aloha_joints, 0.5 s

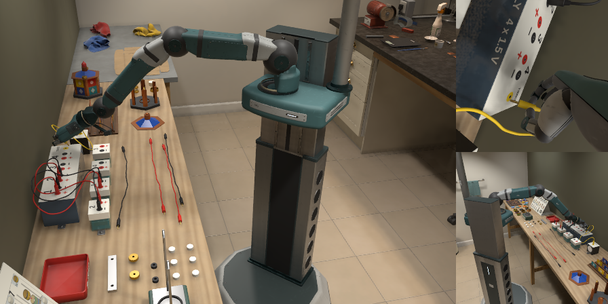R joints 57 76 62 -17 -75, 467 -679 139, -16 -82 -54, 99 -10 -14, 0, tips 17 35 106, 20 55 109, 6 46 62. Torso joints 828. Base. Camera 1353 645 947, -72 -47 -50, -55 83 1
[0.994, 1.321, 1.086, -0.293, -1.314, 0.00, 0.017, 0.035, 0.106, 0.020, 0.055, 0.109, 0.006, 0.046, 0.062, 0.828, 0.000, 0.000, 0.000]

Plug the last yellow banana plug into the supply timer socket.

[0.998, 1.372, 1.009, -0.282, -1.259, 0.00, 0.019, 0.046, 0.100, 0.021, 0.042, 0.101, 0.006, 0.046, 0.062, 0.828, 0.000, 0.000, 0.000]
